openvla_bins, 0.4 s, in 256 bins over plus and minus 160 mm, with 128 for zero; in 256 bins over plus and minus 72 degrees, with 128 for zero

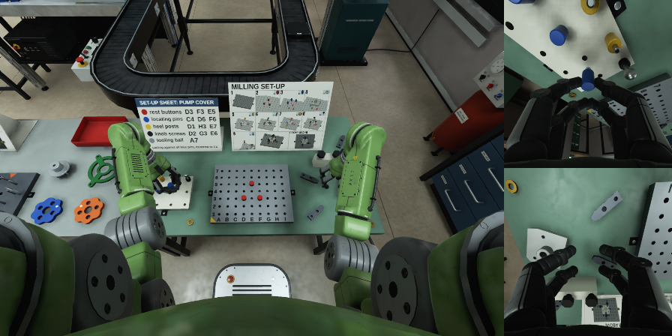R 299 50 765, 0 50 87, -100 0 0, 34, tips 18 -25 146, 18 25 147, -18 25 147, -18 -25 147. L -301 71 788, 26 65 71, 63 -67 38, 14, tips 18 15 146, 18 -15 146, -18 -4 146, -18 6 146. Base. Head 0 60. Camera 809, 0 -50 -87

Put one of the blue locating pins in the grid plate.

128 128 128 128 128 128 69 128 128 128 128 128 128 128 128 128 128 128 128 206 119 115 128 125 122 0 128 128 128 128 128 128 128 128 128 128 128 128 128 128 128 128 128
